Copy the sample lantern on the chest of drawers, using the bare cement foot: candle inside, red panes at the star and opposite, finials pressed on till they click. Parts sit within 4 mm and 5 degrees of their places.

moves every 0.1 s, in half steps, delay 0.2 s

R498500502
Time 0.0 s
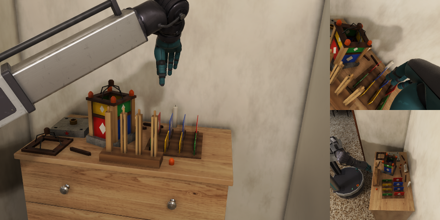C519 R499550474500600500497500600093t515490622i521603619m504605623r487605619l472601598e483511438

hold
Ri501500500r500493502l500498501
Ri502500500m501500500r500464501l501481507
Rm502500500r501442485l504457503
Rm502500500r503440464l509440482
Ri501500500r504463462l509453467
Rr503485473
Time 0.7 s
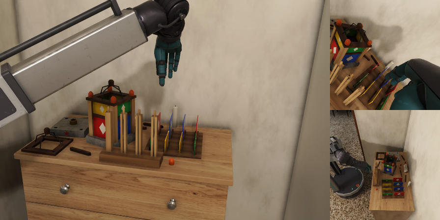C519 R499550474500600500497500600093t515490622i523603619m505605623r487569620l473580605e483511438

Rl502495487
Rr500499495l501499498
R498494502l501499498
R498480502r500500498e500480500
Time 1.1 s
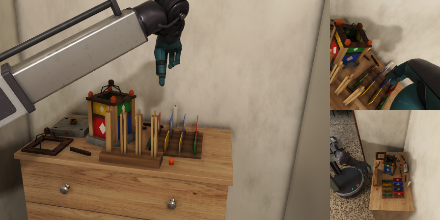C519 R499550474500600500497500600093t515490622i524603619m506605623r491532581l481534574e483511438

R499466504l501499497e500466500
R499464504e500464502
R496474503l501500499e498474500
hold
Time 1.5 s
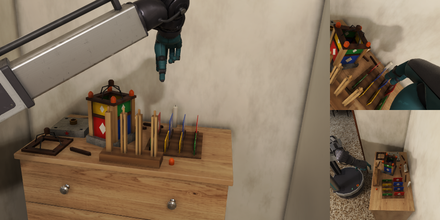C519 R499545474500600500497500600093t515490622i524603619m506605623r491532579l481532572e483507438

hold
hold
hold
hold
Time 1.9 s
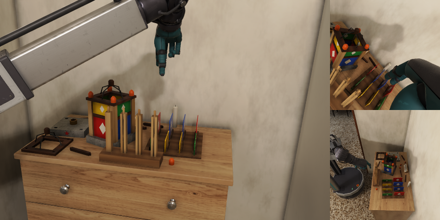C519 R499542474500600500497500600093t515490622i524603619m506605623r491532578l482532571e483504438

B502494500
B507482500
B513469500
B515462500
B514464500
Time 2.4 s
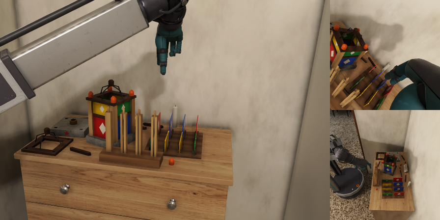C519 R501541475501600500497500600093t515490622i524603619m506605623r491532578l482532571e486504439

B510476500
hold
hold
hold
